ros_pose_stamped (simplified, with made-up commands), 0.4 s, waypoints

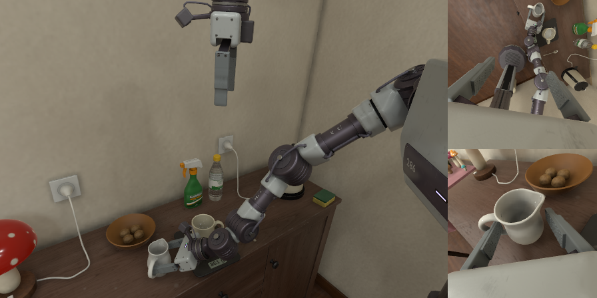R 701 -125 56, 89 -3 -46, -4 -100 0, 86. L 511 -65 620, 0 0 -100, 0 -100 0, 104. Camera 443 465 754, 11 -89 -44, -99 -14 5
right_pose: {position: {x: 0.7007, y: -0.1249, z: 0.0560}, orientation: {x: 0.855, y: -0.016, z: 0.518, w: 0.009}}
right_gripper: {position: 0.0856}
left_pose: {position: {x: 0.5112, y: -0.0651, z: 0.6199}, orientation: {x: -1.000, y: 0.000, z: 0.001, w: 0.001}}
left_gripper: {position: 0.1040}

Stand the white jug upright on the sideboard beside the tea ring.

right_pose: {position: {x: 0.6443, y: -0.1232, z: 0.0914}, orientation: {x: 0.855, y: -0.016, z: 0.518, w: 0.008}}
right_gripper: {position: 0.0976}
left_pose: {position: {x: 0.5109, y: -0.0659, z: 0.6200}, orientation: {x: -1.000, y: 0.000, z: 0.000, w: 0.001}}
